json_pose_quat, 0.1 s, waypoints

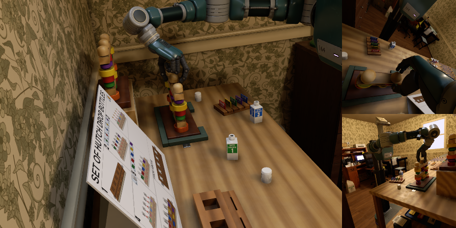R 588 -102 182, 1 2 -100, -90 44 0, 41, tips 15 19 124, 24 74 125, 6 75 126, -10 40 66, -21 39 59. Base. Camera 712 919 572, -9 -89 -45, -98 15 -10
{"arm": {"position": [0.588, -0.102, 0.182], "rotation": [0.010, -0.530, 0.848, 0.006], "gripper": 0.041, "thumb": [0.015, 0.019, 0.124], "index": [0.024, 0.074, 0.125], "middle": [0.006, 0.075, 0.126], "ring": [-0.010, 0.040, 0.066], "little": [-0.021, 0.039, 0.059]}, "base": [0.000, 0.000, 0.000]}

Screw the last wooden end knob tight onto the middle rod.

{"arm": {"position": [0.588, -0.104, 0.182], "rotation": [0.008, -0.533, 0.846, -0.002], "gripper": 0.042, "thumb": [0.015, 0.018, 0.124], "middle": [0.006, 0.075, 0.125], "ring": [-0.010, 0.041, 0.065], "little": [-0.021, 0.039, 0.060]}, "base": [-0.001, -0.001, -0.001]}
